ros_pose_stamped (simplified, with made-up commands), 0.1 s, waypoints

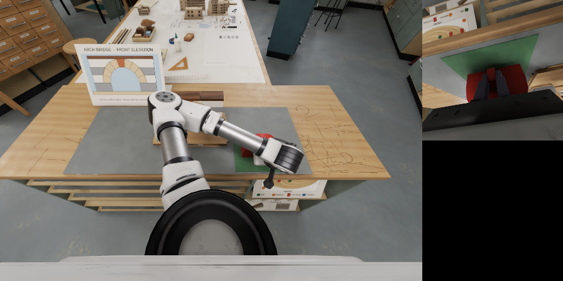R 559 -204 59, 50 0 -87, 0 100 0, 16. Base. Head 0 55. Camera 242 0 632, 57 0 -82, 0 -100 0
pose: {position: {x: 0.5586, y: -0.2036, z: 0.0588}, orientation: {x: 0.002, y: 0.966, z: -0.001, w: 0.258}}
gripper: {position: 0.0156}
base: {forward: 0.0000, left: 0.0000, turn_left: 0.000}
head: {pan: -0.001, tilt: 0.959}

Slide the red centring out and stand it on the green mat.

pose: {position: {x: 0.5584, y: -0.2035, z: 0.0597}, orientation: {x: 0.004, y: 0.966, z: 0.003, w: 0.259}}
gripper: {position: 0.0078}
base: {forward: 0.0001, left: 0.0001, turn_left: 0.000}
